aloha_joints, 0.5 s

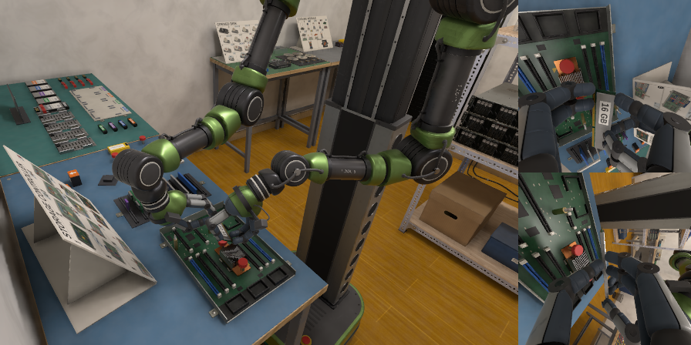R joints -11 26 65 8 -105 -152, 470 -73 148, -80 23 -56, -54 15 83, 1, tips 0 -9 145, 12 9 147, -12 8 147. L joints -33 -12 108 -22 -35 -154, 479 4 131, 37 -14 -92, 87 -29 39, 24, tips 0 21 129, 12 -20 131, -12 -20 131. Torso joints 786. Base. Camera 829 411 702, -61 -55 -57, -71 71 7
[-0.580, -0.214, 1.881, -0.385, -0.609, -2.694, 0.19, 0.000, 0.021, 0.129, 0.012, -0.020, 0.131, -0.012, -0.020, 0.131, -0.200, 0.446, 1.138, 0.135, -1.827, -2.648, 0.01, 0.000, -0.009, 0.145, 0.012, 0.009, 0.147, -0.012, 0.008, 0.147, 0.786, 0.000, 0.000, 0.000]

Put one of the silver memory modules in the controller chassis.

[-0.580, -0.213, 1.881, -0.385, -0.611, -2.691, 0.07, 0.000, 0.017, 0.128, 0.012, -0.015, 0.129, -0.012, -0.015, 0.128, -0.200, 0.445, 1.139, 0.135, -1.826, -2.647, 0.08, 0.000, -0.015, 0.145, 0.012, 0.014, 0.147, -0.012, 0.014, 0.147, 0.786, 0.000, 0.000, 0.000]
